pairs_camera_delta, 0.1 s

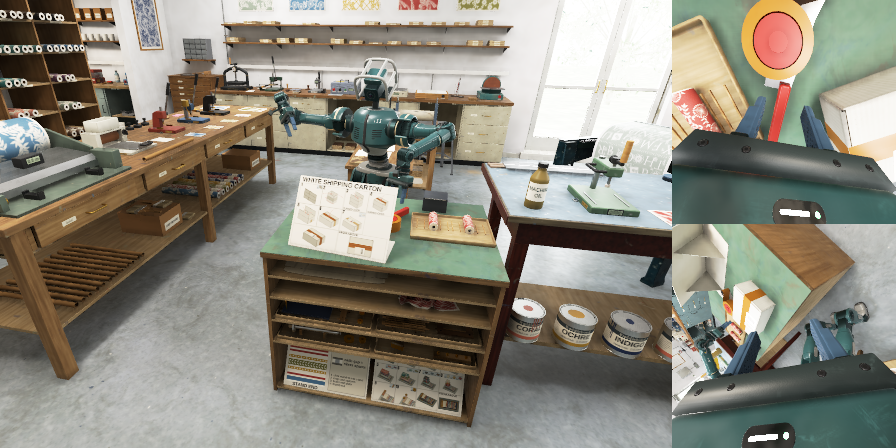R -247 -523 2132, 34 94 -10, -45 26 85, 70. L 286 -116 1777, -14 94 31, -72 -31 62, 50. Base. Camera 786, 1 -90 -44

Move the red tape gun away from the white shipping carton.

R: position x=+0 y=+0 z=+0 | L: position x=-1 y=+25 z=+11 rotation rx=-1.9 ry=-0.7 rz=+1.5 | base forward=+0 left=+0 turn_left=+0.0
